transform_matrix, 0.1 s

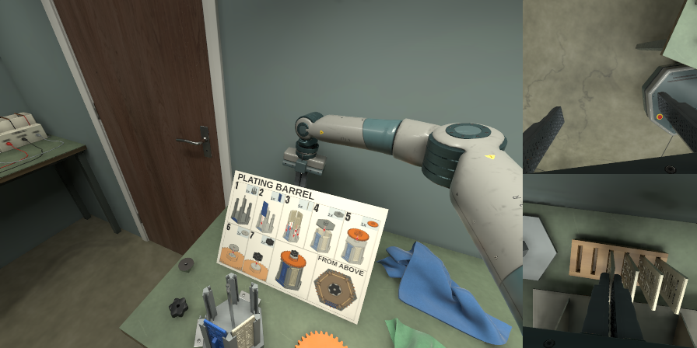R 753 -185 134, 3 4 -100, -51 -86 -5, 4. L 402 521 372, 0 0 -100, 0 -100 0, 128. Base. Camera 145 -5 624, 84 -7 -54, -8 -100 0
right matrix: 0.858 -0.512 0.030 0.753 -0.513 -0.857 0.040 -0.185 0.005 -0.050 -0.999 0.134; gripper: 0.004
left matrix: 1.000 0.001 -0.002 0.402 0.001 -1.000 -0.002 0.521 -0.002 0.002 -1.000 0.372; gripper: 0.128
base: 0.000 0.000 0.000

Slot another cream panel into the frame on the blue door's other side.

right matrix: 0.858 -0.513 0.019 0.752 -0.513 -0.858 0.031 -0.185 0.001 -0.036 -0.999 0.184; gripper: 0.000
left matrix: 1.000 0.001 -0.002 0.402 0.001 -1.000 -0.001 0.521 -0.002 0.001 -1.000 0.372
